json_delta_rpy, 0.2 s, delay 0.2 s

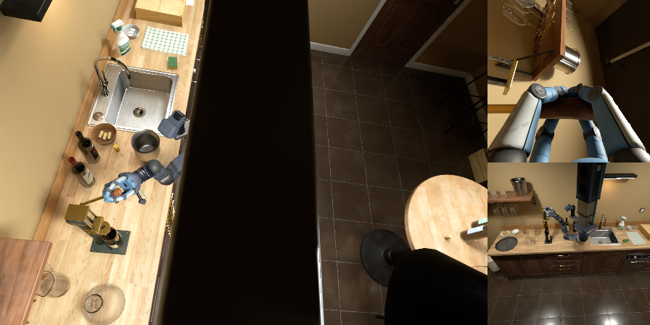R 568 151 639, 84 34 43, -30 -36 88, 4, tips 0 -12 145, 8 -1 144, 0 8 143, -7 -1 142. Base. Camera 494 634 1793, -36 -29 -89, -84 51 18

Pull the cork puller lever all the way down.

{"arm": {"position": {"x": -17.7, "y": 11.7, "z": -26.9}, "rotation": {"roll": -5.9, "pitch": -5.3, "yaw": 1.4}, "grip": 0.00, "index": {"index_x": 1.0, "index_y": -0.8, "index_z": 0.5}}}
